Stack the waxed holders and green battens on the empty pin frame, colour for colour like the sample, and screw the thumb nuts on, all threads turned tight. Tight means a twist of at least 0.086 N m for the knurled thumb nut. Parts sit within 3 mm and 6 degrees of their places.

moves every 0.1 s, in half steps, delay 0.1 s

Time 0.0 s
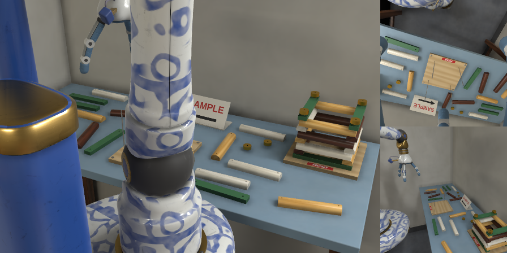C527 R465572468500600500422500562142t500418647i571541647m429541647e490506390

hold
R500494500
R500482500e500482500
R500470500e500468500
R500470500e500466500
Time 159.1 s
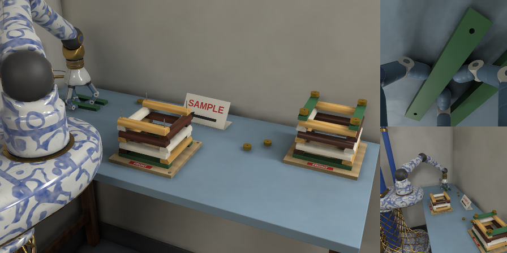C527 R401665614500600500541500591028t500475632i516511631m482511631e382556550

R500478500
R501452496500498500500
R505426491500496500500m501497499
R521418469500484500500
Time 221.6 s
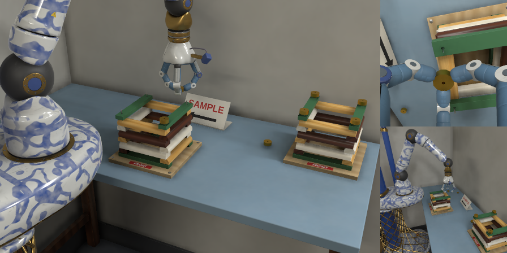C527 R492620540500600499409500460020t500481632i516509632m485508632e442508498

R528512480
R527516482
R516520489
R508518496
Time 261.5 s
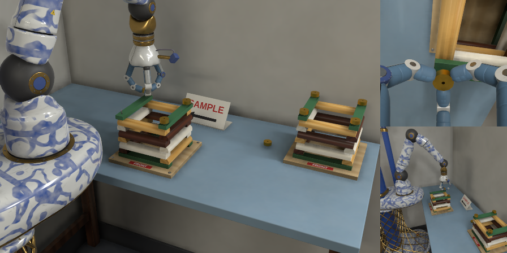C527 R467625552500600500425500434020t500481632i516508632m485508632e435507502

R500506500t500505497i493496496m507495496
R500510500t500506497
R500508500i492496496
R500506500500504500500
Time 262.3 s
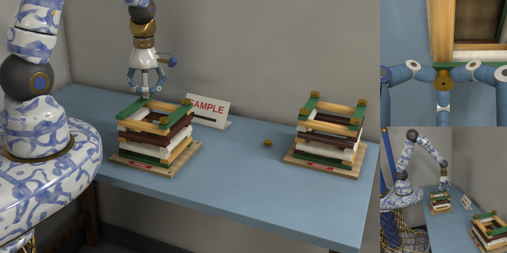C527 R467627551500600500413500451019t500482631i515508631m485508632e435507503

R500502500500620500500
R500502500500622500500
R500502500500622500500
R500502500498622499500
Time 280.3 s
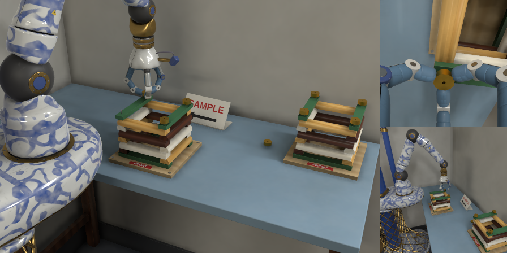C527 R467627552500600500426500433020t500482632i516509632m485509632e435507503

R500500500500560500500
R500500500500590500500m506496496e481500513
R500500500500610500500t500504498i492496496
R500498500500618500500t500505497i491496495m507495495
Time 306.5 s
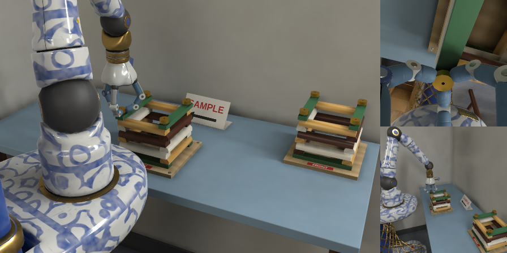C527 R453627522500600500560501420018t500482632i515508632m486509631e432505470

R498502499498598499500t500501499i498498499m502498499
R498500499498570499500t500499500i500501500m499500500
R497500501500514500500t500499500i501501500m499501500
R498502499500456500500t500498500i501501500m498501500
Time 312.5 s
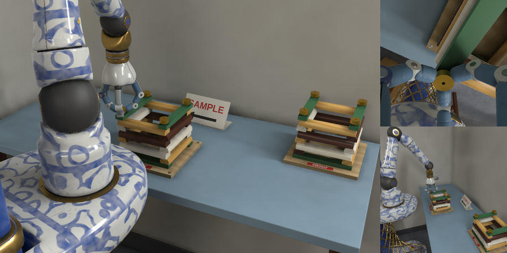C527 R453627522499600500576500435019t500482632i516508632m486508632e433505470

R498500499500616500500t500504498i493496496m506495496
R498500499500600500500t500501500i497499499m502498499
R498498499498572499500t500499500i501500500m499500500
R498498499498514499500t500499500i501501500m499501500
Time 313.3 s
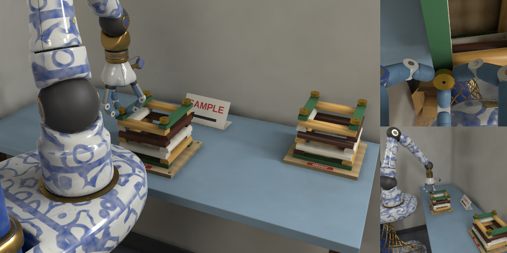C527 R452627522500600500564500423025t500478632i519510632m483510632e431505470

R500496500502380501500t500499500m498502500
R500496500500380500500
R500498500500380500500m499501500
R502500501500380500500
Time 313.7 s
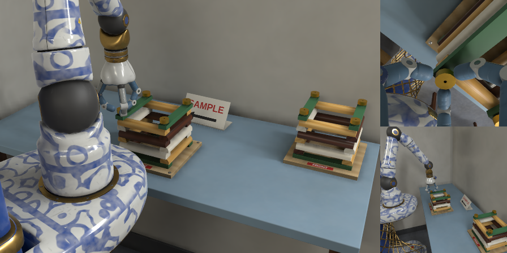C527 R452627522500600500600500501029t500477632i520511632m481512632e436504469

R502500501500380500500m499500500
R500500500499380502500
R500498500499380502500
R500498500500380500500
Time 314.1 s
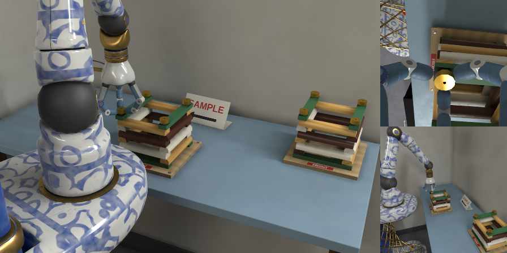C527 R452627522500600500562500579029t500477632i520511632m481512632e440504469

R500500500500380500500
R500500500500380500500
R500500500499380502500e507500498
R501500498499380502500
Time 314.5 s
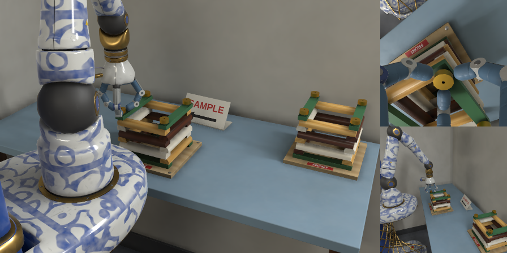C527 R452627522500600500478500598029t500477632i520511632m481512632e442504468

R500500500500380500500
R500500500500380500500
R500500500500380500500
R500498500500380500500
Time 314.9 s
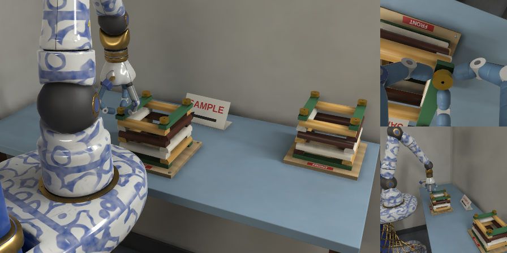C527 R452627522500600500415500553029t500477632i520511632m481512632e444504468

R501498498500380500500
R501500498500380500500
R500502500500380500500
R500502500500380500500
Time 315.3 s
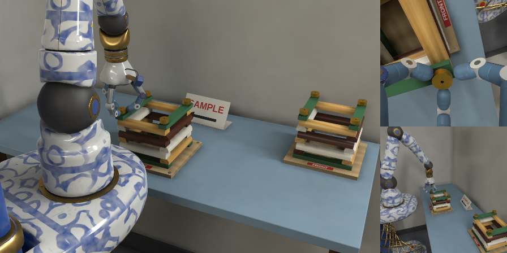C527 R452627522500600500410500457029t500477632i520511632m481512632e448504467

R500502500500384500500t500503500i497499500m502499500
R500502500499400502500t500505500i496498500m504498500
R500502500499422502500i496498500
R500500500500456500500t500499500i496498500m504497500
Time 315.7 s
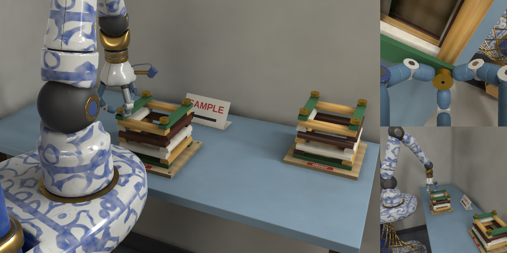C527 R452627522500600500457500410024t500480632i517510633m483510632e450504467

Rt500498500i496498500m504497500
Rt500500499i499499499m501499499
Rt500504498i495498496m504498497
R500500500500506500500t500506497i492496494m506497495
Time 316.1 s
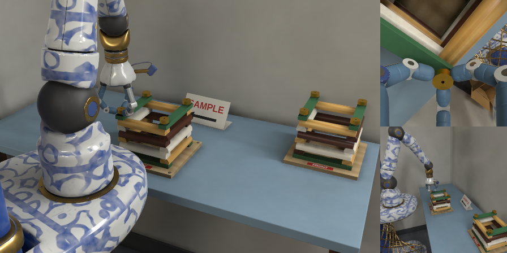C527 R452627522500600500468500405021t500480632i516509633m485508632e451504467

R500500500500530500500
R500498500500558500500t500505498m506497496
R500498500500588500500m507497496e483498501
R500498500500610500500t500505497i492496495
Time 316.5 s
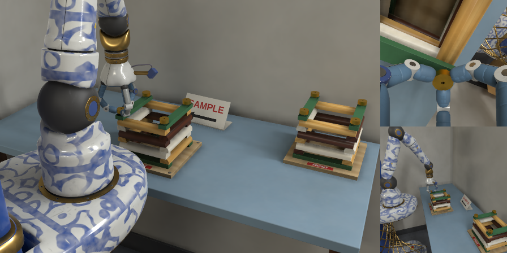C527 R452627522500600500433500425019t500481632i515508632m485508631e449504468

R501498498500618500500t500505497
R501498498500620500500
R501498498500620500500m508496495
R501498498498620499500
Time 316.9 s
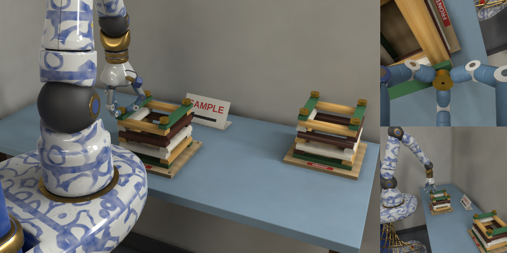C527 R452627522500600500400500493019t500481632i515509632m485508632e447504468

R499498497498620499500
R499498497500620500500
R499498497501622498500
R499498497498620499500
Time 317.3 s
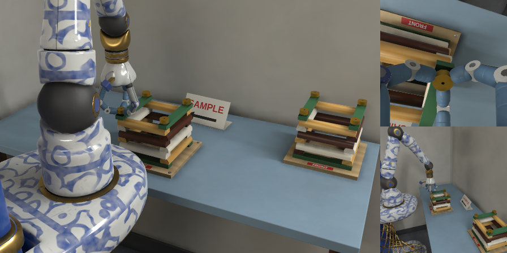C527 R453627522500600500441500581019t500481631i514509632m485508632e444504468

R499498497500620500500e480500502
R499498497500620500500
R499498497500620500500
R499498497500620500500
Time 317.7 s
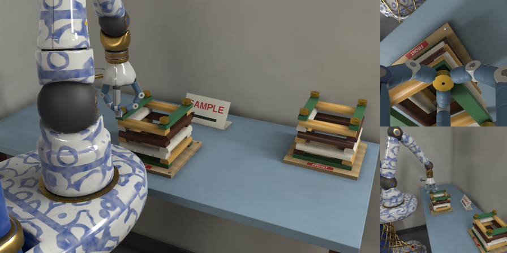C527 R453627522500600500526500597019t500482631i515509632m485508632e440504469

R497498497500620500500
R497498497500620500500
R498498499498620499500
R498498499498622499500
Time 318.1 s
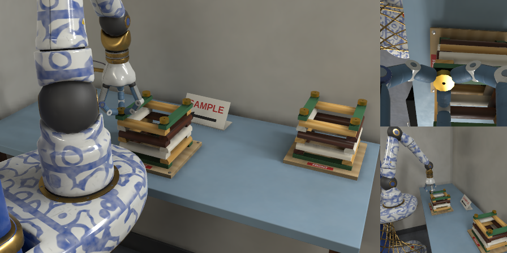C527 R453627522500600500591501541019t500482631i515509632m485509632e437504470

R498498499501622498500m508496495
R498498499501620498500e475502500
R498498499500620500500
R498498499500620500500
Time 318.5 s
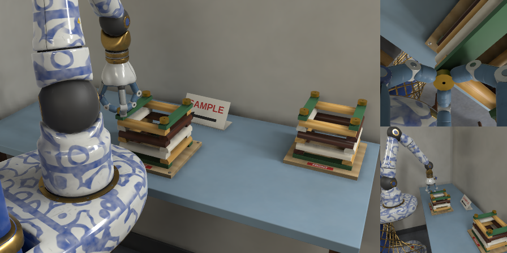C527 R453627522499600500589500454019t500482631i515509632m486509632e433505470

R498498499500620500500
R498498499499618497500t500503498i493497496m506497496
R498498499498600499500t500501499i497499499m502499499
R498498499500572500500t500499500i500501500m499500500
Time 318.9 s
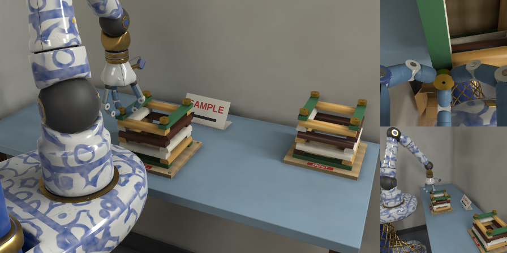C527 R453627522500600500533500406019t500481631i516509632m486509632e429506471

R500498500500512500500t500499500i501501500m499501500
R500500500500456500500t500498500m498501500
R500498500500414500500t500498500i501501500m498502500
R500498500500390500500i502501499m498502500
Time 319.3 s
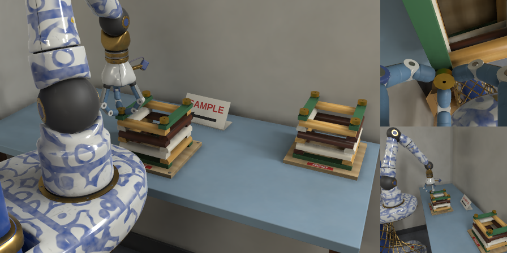C527 R452627522499600500545500411024t500479632i517511633m484510632e430505471

R500496500502382501500
R500496500502380501500m499500500
R501498498500380500500m498500500
R502498501500380500500
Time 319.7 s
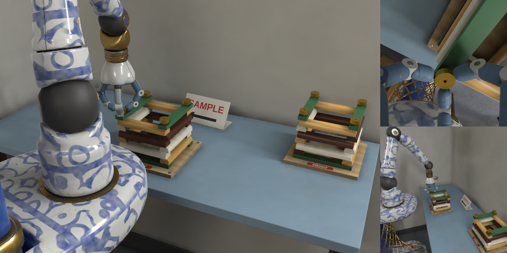C527 R452627522500600500598500479027t500478632i519511632m482511632e435504469

R502498501500380500500
R500500500500380500500t500499501i500500501
R500500500499380502500e508500501
R500500500499380502500
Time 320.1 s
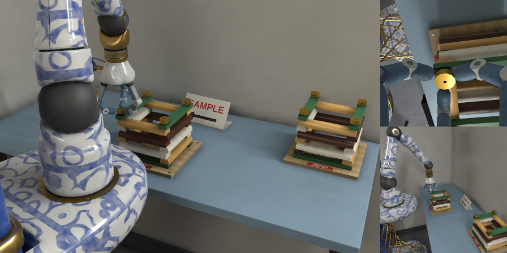C527 R452627522500600500584500554028t500478632i519511632m481511632e438504469

R500500500500380500500
R500498500500380500500m499500501
R500498500499380502500
R500500500499380502500
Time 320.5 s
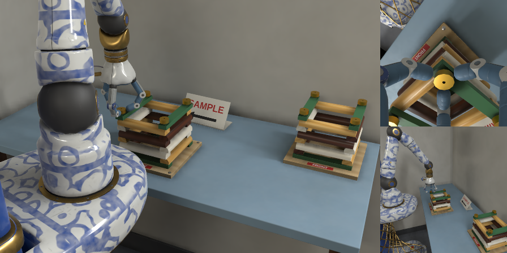C527 R452627522500600500500500600029t500477633i519511633m480511633e441504468

R500500500500380500500
R500500500500380500500
R500500500500380500500
R500500500500380500500
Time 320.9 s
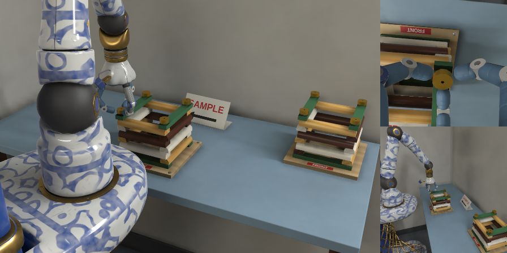C527 R452627522500600500430500571029t500477633i519511633m480511633e443504468

R501500498500378500500
R501500498499380502500
R500500500499380502500
R500500500500380500500
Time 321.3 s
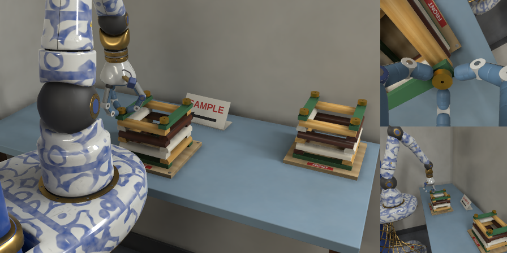C527 R452627522500600500402500478029t500477633i519511633m480511633e447504467

R500500500500380500500
R500502500500384500500t500503500i497498500m503499500e506500500
R502502501502402501500t500505500i496497500m505498500
R500502500500424500500t500505500i495497500m505497500
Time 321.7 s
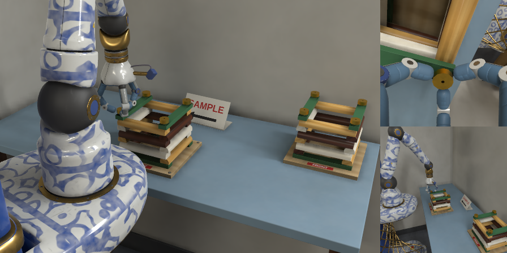C527 R452627522500600500444500417026t500479633i518511633m481511633e449504467

R501500498500456500500t500504500i495497500m505497500
Rt500499499i499499499m501499499
Rt500502498i497497497m504498497
Rt500505496i493495494m507496494
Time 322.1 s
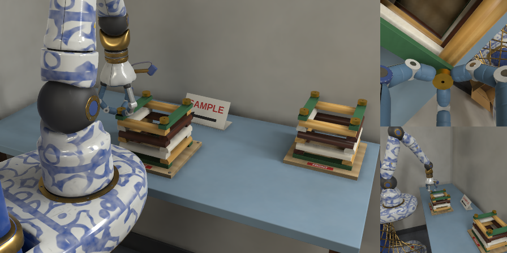C527 R452627522500600500468500405021t500480633i515509633m485509633e450504467

R500500500500504500500t500507496i491495494m509495494
R500498500500528500500
R500498500500560500500i492495495
R500498500500590500500
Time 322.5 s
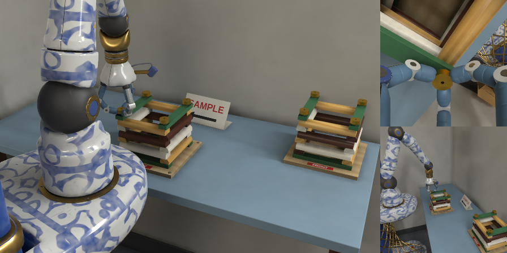C527 R452627522500600500448500414018t500481632i514508632m486509632e449504467

R500498500500610500500m507495495
R500498500500618500500i493495495
R500498500500620500500
R500498500500622500500
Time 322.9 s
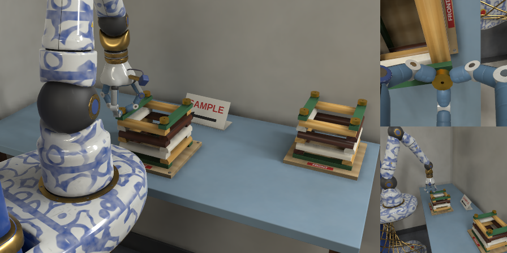C527 R452627522500600500402500482018t500481632i514508632m486509632e447504468

R501498498500622500500
R501498498500620500500
R501498498500618500500e482500504
R501498498500620500500
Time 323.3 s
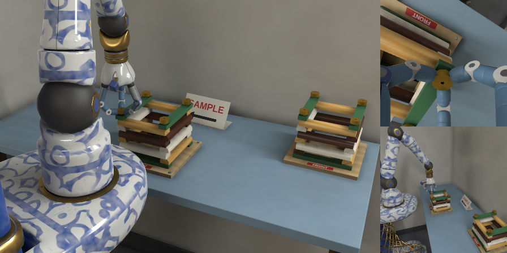C527 R452627522500600500418500557018t500482632i514509632m485509632e445504468

R501498498500620500500
R499498497500622500500
R499498496500620500500
R499498496500620500500
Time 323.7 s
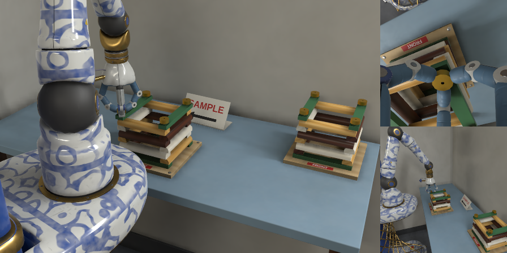C527 R453627522500600500504500600018t500482632i514509632m485509632e441504469

R499498497500620500500
R499498497500620500500
R497498497500620500500i493493495m507493495
R497498497500620500500e478502501
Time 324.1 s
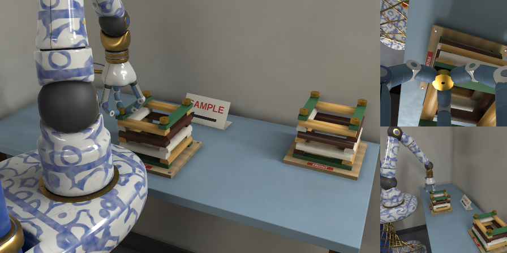C527 R453627522500600500580500559018t500482632i514509632m485509632e438504470

R497498497500620500500
R497498497500620500500
R497498497500618500500
R496498499500620500500
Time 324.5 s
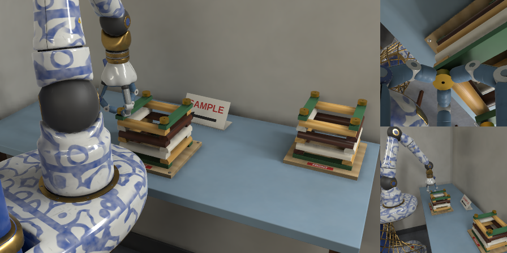C527 R453627522500600500597500475018t500482632i515508632m486509632e434505470

R496498499498620499500
R496498499498620499500e467506504
R496498501501618498500t500504498i494495496m505495496
R497498501501600498500t500502499i498498499m502498499
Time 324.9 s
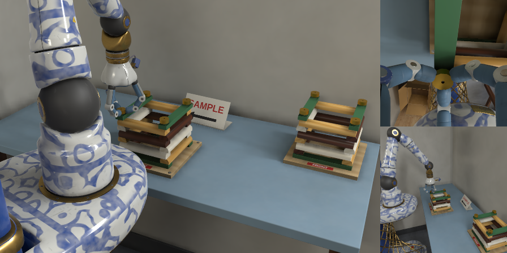C527 R453627522499600500551500414018t500482632i515508633m486509632e430505471

R497498501500572500500t500499500i500501500m499500500
R497500501500514500500i501501500m499501500
R498500499500454500500t500498499i501501499m498501499
R500498500500412500500t500497499i501501499m498501499
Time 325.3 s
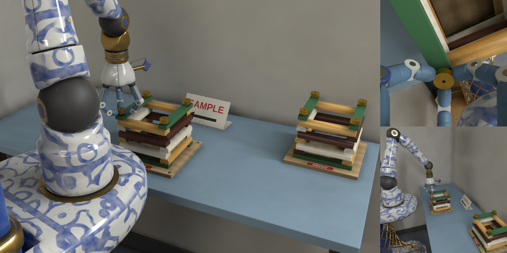C527 R452627522500600500521500402022t500480632i517510633m485510633e426506471

R500496500500390500500t500497500i502500499m497501500
R500496500500382500500i502500499
R500496500500380500500
R500498500500380500500
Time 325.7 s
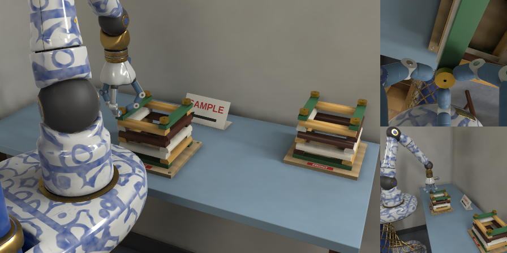C527 R452627522500600500591500458028t500477632i519511632m482511632e433505470

R500500500500380500500
R502500501499380502500m499501500
R502500501499380502500
R500500500500380500500
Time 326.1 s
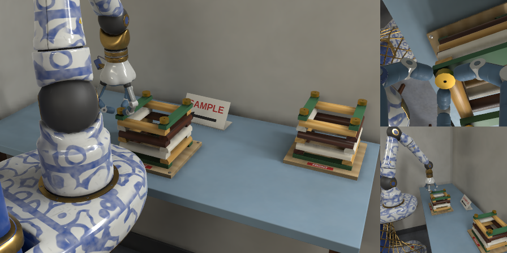C527 R452627522500600499590500544029t500477632i519511632m481511632e437504469

R500498500500382500500m499500500
R500498500499380502500
R500500500499380502500
R500500500502380501500
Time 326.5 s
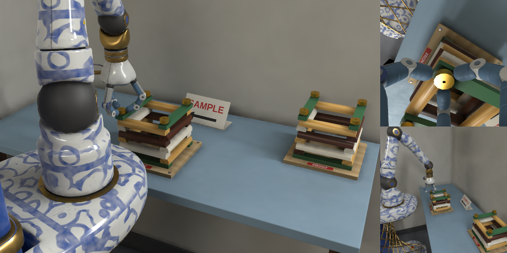C527 R452627522500600499522500598029t500477632i519511632m481511632e441504469

R500500500502380501500e508500496
R501500498500378500500
R500500500498378499500
R500498500500380500500
